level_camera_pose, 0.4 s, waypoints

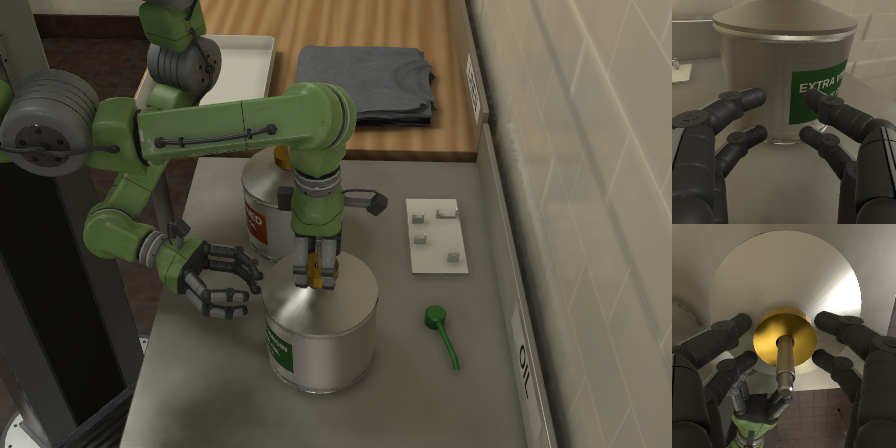R -21 740 707, 0 100 0, -11 0 -99, 50, tips 19 -33 146, 18 33 146, -18 33 146, -18 -33 146. L -139 853 754, 91 17 -38, -38 0 -92, 30, tips 19 23 147, 18 -23 147, -18 -23 146, -18 23 146. Base. Camera 938, 0 68 73, 100 0 0
R495685427500600500489500401050t500500500i500500500m500500500r500500500 L465713439591517462462500408030t500500500i500500500m500500500r500500500 B500500500

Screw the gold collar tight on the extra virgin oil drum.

R495685427500600500492500400050t500501500i500499500m500499500r500501500 L465713438591517462462500408029
